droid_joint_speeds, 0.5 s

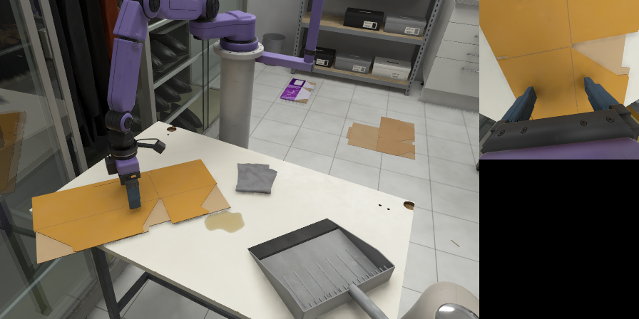R joints 36 -33 73 85 0 23 41, 523 -95 28, 0 0 -100, 68 74 0, 94. Camera 1128 413 677, -77 -26 -58, -36 93 5

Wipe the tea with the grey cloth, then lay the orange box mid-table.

[-0.01, 0.01, 0.05, -0.03, 0.00, -0.01, 0.00, 0.00]
